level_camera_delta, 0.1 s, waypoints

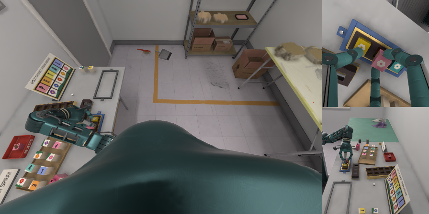R -426 612 208, 12 99 2, 2 1 -100, 42, tips 0 -35 153, 23 13 154, -23 13 154. Base. Camera 678, 0 89 45, 100 0 0

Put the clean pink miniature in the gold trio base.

R499509501497501498485t500499500i497499499m503498499
